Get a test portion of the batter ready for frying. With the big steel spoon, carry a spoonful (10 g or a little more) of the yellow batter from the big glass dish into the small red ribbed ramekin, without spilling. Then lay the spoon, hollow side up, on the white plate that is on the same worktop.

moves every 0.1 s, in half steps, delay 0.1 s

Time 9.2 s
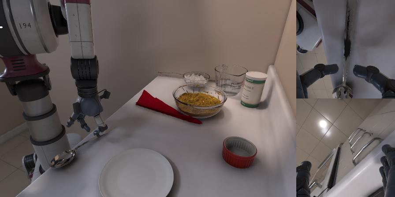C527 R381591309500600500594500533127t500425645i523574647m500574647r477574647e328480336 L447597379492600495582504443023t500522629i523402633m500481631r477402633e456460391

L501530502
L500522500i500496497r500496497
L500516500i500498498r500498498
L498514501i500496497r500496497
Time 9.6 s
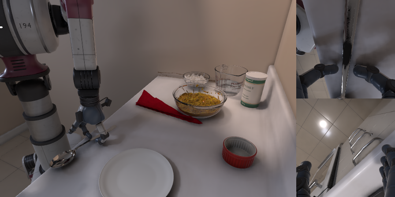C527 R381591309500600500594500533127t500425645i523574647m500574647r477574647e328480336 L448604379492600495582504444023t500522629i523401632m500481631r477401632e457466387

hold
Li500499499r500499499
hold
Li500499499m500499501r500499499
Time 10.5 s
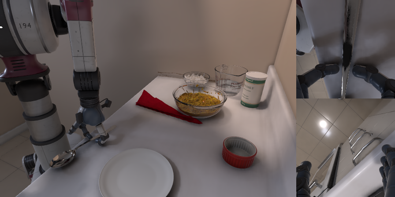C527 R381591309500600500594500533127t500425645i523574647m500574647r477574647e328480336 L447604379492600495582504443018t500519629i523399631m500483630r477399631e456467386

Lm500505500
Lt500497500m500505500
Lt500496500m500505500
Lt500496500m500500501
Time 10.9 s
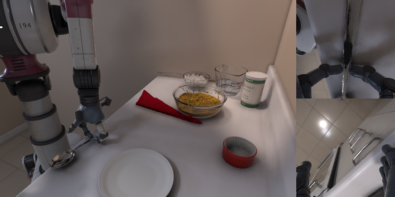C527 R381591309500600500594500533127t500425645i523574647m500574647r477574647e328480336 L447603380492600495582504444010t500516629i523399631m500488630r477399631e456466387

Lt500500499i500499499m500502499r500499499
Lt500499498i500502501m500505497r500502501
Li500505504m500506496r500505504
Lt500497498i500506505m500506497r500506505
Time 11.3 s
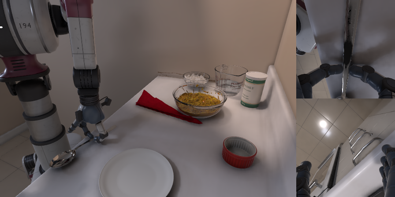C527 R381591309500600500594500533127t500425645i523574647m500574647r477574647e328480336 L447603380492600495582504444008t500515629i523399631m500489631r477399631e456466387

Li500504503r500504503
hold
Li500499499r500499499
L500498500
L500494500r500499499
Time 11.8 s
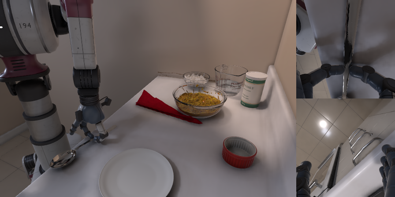C527 R381591309500600500594500533127t500425645i523574647m500574647r477574647e328480336 L447603380492600495582504444006t500515628i523407637m500491630r477407637e456466387

L502492499
L500488500497500500500t500497499
L500482500
L503476500494500499500
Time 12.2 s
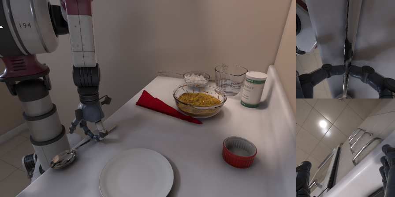C527 R381591309500600500594500533127t500425645i523574647m500574647r477574647e328480336 L447601379492600494582503443004t500514628i523406636m500492629r477407637e456464388

L508470501492498499500e509472526
L518462504492494499500e516464536
L529454506492490499500e520458545
L541448505493484497500e521454554
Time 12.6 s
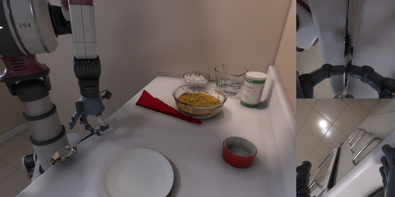C527 R381591309500600500594500533127t500425645i523574647m500574647r477574647e328480336 L449595380493599489584500445004t500514629i523406636m500492629r477406636e458458393

L553446506496480498500e521454561
L563444506497476500500
L573444509500472500500
L577446509502470499500
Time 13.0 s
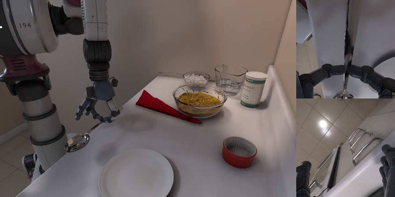C527 R381591309500600500594500533127t500425645i523574647m500574647r477574647e328480336 L460584381496599485590497457004t500514629i523406636m500492629r477406636e462448406

L579450510502468499500
L578458513503466498500
L579464515503464498500
L577470519504464499500
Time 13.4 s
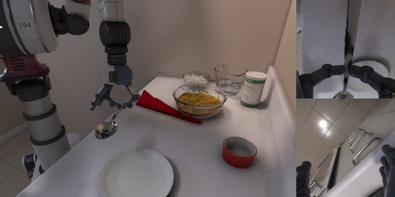C527 R381591309500600500594500533127t500425645i523574647m500574647r477574647e328480336 L477573383500599486598497479004t500514629i523406636m500492629r477406636e465441418

L575476523504464499500
L571482528506464498500
L566484531507462500500
L562486535507462500500
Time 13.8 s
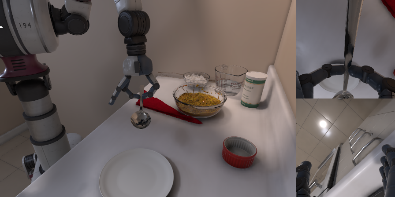C527 R381591309500600500594500533127t500425645i523574647m500574647r477574647e328480336 L493568388503599490600497505004t500514629i523406636m500492629r477406636e466440422

L557490538507462500500
L550492546508462501500
L544492547508464501500
L537492552510464503500e499504496
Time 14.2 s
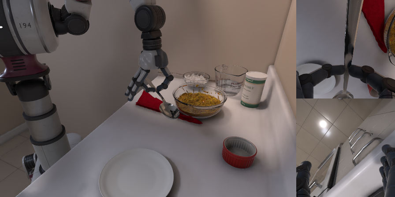C527 R381591309500600500594500533127t500425645i523574647m500574647r477574647e328480336 L504566395504600495596497529004t500514629i523406636m500492629r477406636e467440423

L533490557508462504500e499504496
L527490562508464504500t500496498m500503500e503502500
L524488564509464506500e506500505
L519490568510464507500
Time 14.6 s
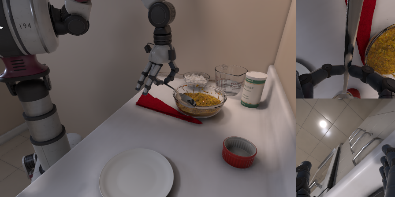C527 R381591309500600500594500533127t500425645i523574647m500574647r477574647e328480336 L512564408501600503583498556004t500514629i523406636m500492630r477406636e468441423

L515490570510464507500
L511488573509464509500
L508488573509464509500
L505492570510468510500
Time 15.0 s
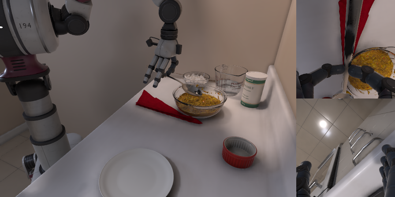C527 R381591309500600500594500533127t500425645i523574647m500574647r477574647e328480336 L515562421495600508567498574004t500513629i523406636m500492631r477406636e470441426

L505496563509472513500
L506504550510476515500
L506510540509482516500
L506516525508488514500e531530488
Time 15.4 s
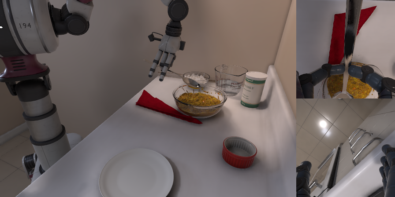C527 R381591309500600500594500533127t500425645i523574647m500574647r477574647e328480336 L516560436482598512547498588004t500513629i523406636m500491631r477406636e475443429

L506518515508492514500t500497498m500504497
L503520505506496513500
L503520500505500511500
hold
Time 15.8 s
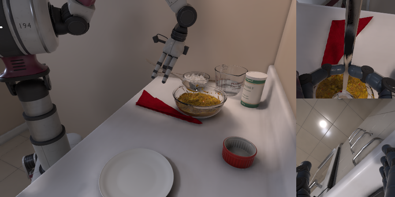C527 R381591309500600500594500533127t500425645i523574647m500574647r477574647e328480336 L517564440471594516542497591004t500513629i523406636m500491631r477406636e481450426

L500504500
hold
hold
hold
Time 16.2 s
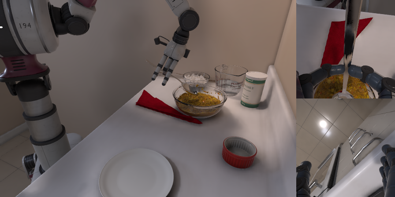C527 R381591309500600500594500533127t500425645i523574647m500574647r477574647e328480336 L517566441469593517542497591004t500513629i523406636m500491630r477406636e483452426

L503508498501500502500
L505516497
L506524498502500503500
L506528498502500506500
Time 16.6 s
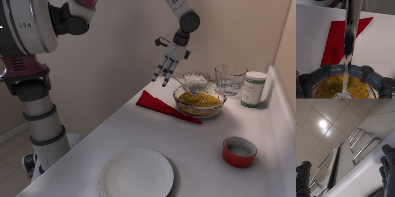C527 R381591309500600500594500533127t500425645i523574647m500574647r477574647e328480336 L518567440468593518542497591004t500513629i523406636m500491630r477406636e484453425

L506528498502500506500
L508528497
L507524495501500502500
L507522495
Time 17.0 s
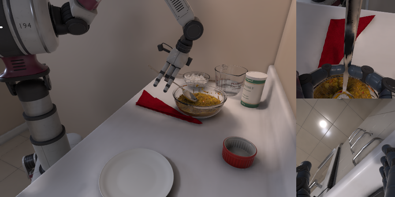C527 R381591309500600500594500533127t500425645i523574647m500574647r477574647e328480336 L519572440464591519542497591004t500513629i523406636m500491630r477406636e489459424

L508520497
L508518497499500498500
L506516498498500497500
L506516498
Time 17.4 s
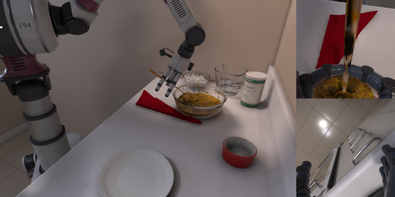C527 R381591309500600500594500533127t500425645i523574647m500574647r477574647e328480336 L520578439464591520542497591004t500513629i523406636m500491630r477406636e491463424

L503514498
L503510498
L503506498
hold
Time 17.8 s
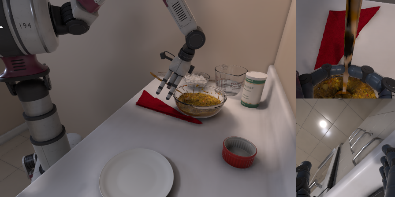C527 R381591309500600500594500533127t500425645i523574647m500574647r477574647e328480336 L521581438465592519542497591004t500513629i523406636m500491630r477406636e493465424

L500500500
hold
hold
Lt500499499m500502499
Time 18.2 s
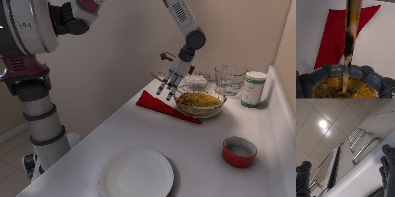C527 R381591309500600500594500533127t500425645i523574647m500574647r477574647e328480336 L522581438465592519542497591004t500513629i523406636m500491630r477406636e493465424

Lt500500501m500501500
Lt500502500m500498500
Lt500503500m500497500
Lt500504500m500495500
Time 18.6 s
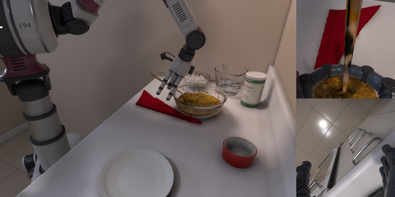C527 R381591309500600500594500533127t500425645i523574647m500574647r477574647e328480336 L522581438465592519542497591005t500514629i523406636m500491630r477406636e493465424

Lt500508500i500498498m500491500r500497498
Lt500508500i500495496m500490500r500494496
Lt500506500i500493495m500492500r500493495
Li500494495r500495496
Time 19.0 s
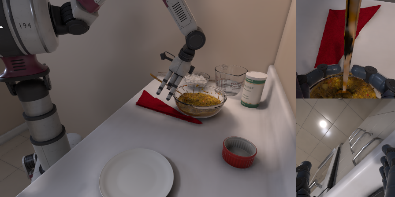C527 R381591309500600500594500533127t500425645i523574647m500574647r477574647e328480336 L522581438465592519542497591019t500520629i523404635m500483630r477403634e493465424

Lr500497497
Li500498498r500498498
Lr500498498
L502494499i500497498
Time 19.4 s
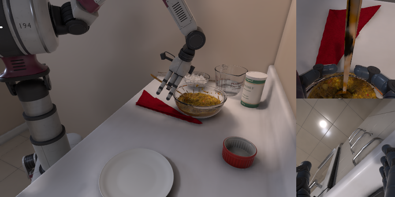C527 R381591309500600500594500533127t500425645i523574647m500574647r477574647e328480336 L522581438465592519542497591026t500523629i523401632m500479630r477400632e493465424

L506484498i500496496
L511474495i500497497
L513466494r500497497
L513464494e488488494
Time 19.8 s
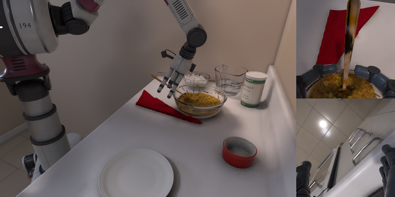C527 R381591309500600500594500533127t500425645i523574647m500574647r477574647e328480336 L522579438465592519542497591027t500524629i523399630m500479630r477399631e492463424

L513468494
L508480494
L503490498
hold
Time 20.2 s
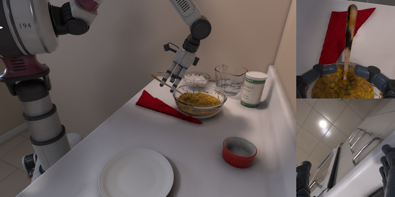C527 R381591309500600500594500533127t500425645i523574647m500574647r477574647e328480336 L525571436465592519542497591027t500524629i523397629m500479630r477400631e490461424

hold
hold
Lt500502502i500501501m500498502r500498498
Lt500512512i500508507m500487511r500505504
